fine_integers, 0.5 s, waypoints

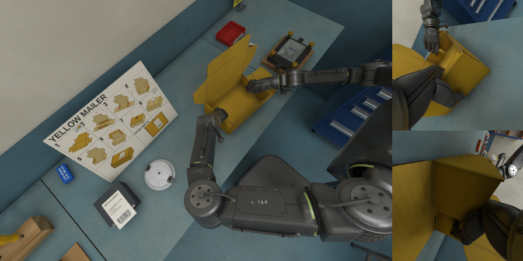R 525 -117 49, 88 -3 -47, 3 100 0, 0, tips 16 32 91, 16 43 92, 6 38 51, -9 36 47, -19 36 42. L 495 119 23, 23 -1 -97, 0 100 -1, 3, tips 12 -32 103, 17 -47 104, 3 -48 102, -10 -49 101, -22 -49 91. Base. Camera 287 425 800, 29 -24 -93, -69 -72 -3
52512,-11720,4939,308,20573,-189,0,1570,3205,9060,1604,4313,9222,555,3782,5147,-879,3588,4667,-1864,3568,4237,49460,11851,2327,45,29073,-137,310,1244,-3177,10283,1739,-4699,10388,337,-4796,10243,-981,-4904,10068,-2237,-4863,9117,0,0,0

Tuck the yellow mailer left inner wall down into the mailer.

52592,-8383,4887,264,20525,-186,11,1515,5496,7324,2178,2068,6697,556,3778,5227,-894,3599,4646,-1833,3575,4244,49692,15666,2242,15,31241,-1811,0,1958,-6942,7635,1639,-2399,9088,379,-3993,9920,-969,-4633,9948,-2237,-4763,9117,-1,12,1
